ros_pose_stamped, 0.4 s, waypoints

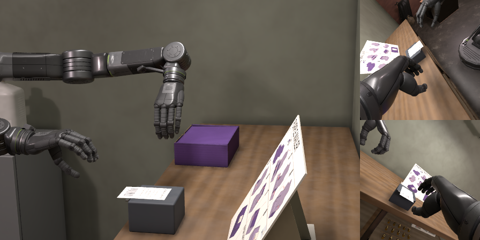R 452 39 991, 70 2 -72, 72 3 70, 52, tips 15 14 124, 21 81 126, 4 81 126, -12 81 122, -27 82 109. L 586 298 1012, 0 -1 -100, 1 100 -1, 34, tips 15 -22 124, 21 -71 125, 4 -71 125, -12 -72 122, -27 -74 109. Base. Camera 984 -1185 1398, -23 95 -22, 97 23 -2
right_pose: {position: {x: 0.4523, y: 0.0390, z: 0.9907}, orientation: {x: 0.643, y: 0.667, z: 0.268, w: 0.264}}
right_gripper: {position: 0.0516}
right_thumb: {thumb_x: 0.0152, thumb_y: 0.0139, thumb_z: 0.1243}
right_index: {index_x: 0.0210, index_y: 0.0806, index_z: 0.1256}
right_middle: {middle_x: 0.0041, middle_y: 0.0805, middle_z: 0.1256}
right_ring: {ring_x: -0.0122, ring_y: 0.0811, ring_z: 0.1217}
right_little: {little_x: -0.0275, little_y: 0.0825, little_z: 0.1091}
left_pose: {position: {x: 0.5858, y: 0.2979, z: 1.0120}, orientation: {x: 0.003, y: 1.000, z: -0.003, w: 0.001}}
left_gripper: {position: 0.0341}
left_thumb: {thumb_x: 0.0152, thumb_y: -0.0220, thumb_z: 0.1243}
left_index: {index_x: 0.0212, index_y: -0.0711, index_z: 0.1254}
left_middle: {middle_x: 0.0038, middle_y: -0.0709, middle_z: 0.1254}
left_ring: {ring_x: -0.0123, ring_y: -0.0724, ring_z: 0.1220}
left_little: {little_x: -0.0271, little_y: -0.0741, little_z: 0.1095}
base: {forward: 0.0000, left: 0.0000, turn_left: 0.000}

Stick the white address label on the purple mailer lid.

right_pose: {position: {x: 0.4505, y: 0.0454, z: 0.9894}, orientation: {x: 0.652, y: 0.651, z: 0.275, w: 0.276}}
right_gripper: {position: 0.0520}
right_thumb: {thumb_x: 0.0153, thumb_y: 0.0137, thumb_z: 0.1243}
right_index: {index_x: 0.0210, index_y: 0.0808, index_z: 0.1256}
right_middle: {middle_x: 0.0041, middle_y: 0.0804, middle_z: 0.1257}
right_ring: {ring_x: -0.0122, ring_y: 0.0809, ring_z: 0.1217}
left_pose: {position: {x: 0.5858, y: 0.2972, z: 1.0119}, orientation: {x: 0.003, y: 1.000, z: -0.002, w: 0.001}}
left_gripper: {position: 0.0339}
left_thumb: {thumb_x: 0.0152, thumb_y: -0.0219, thumb_z: 0.1243}
left_index: {index_x: 0.0212, index_y: -0.0715, index_z: 0.1257}
left_middle: {middle_x: 0.0038, middle_y: -0.0713, middle_z: 0.1255}
left_ring: {ring_x: -0.0123, ring_y: -0.0726, ring_z: 0.1220}
left_little: {little_x: -0.0273, little_y: -0.0745, little_z: 0.1092}
base: {forward: -0.0001, left: -0.0001, turn_left: 0.000}
